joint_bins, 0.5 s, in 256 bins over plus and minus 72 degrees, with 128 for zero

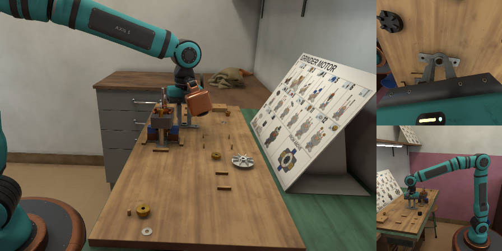R joints -30 4 106 0 70 91, 596 310 39, 0 0 -100, 87 49 0, 22. Camera 807 -484 357, -22 90 -38, 97 25 2

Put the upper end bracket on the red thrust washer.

129 125 115 129 145 103 27
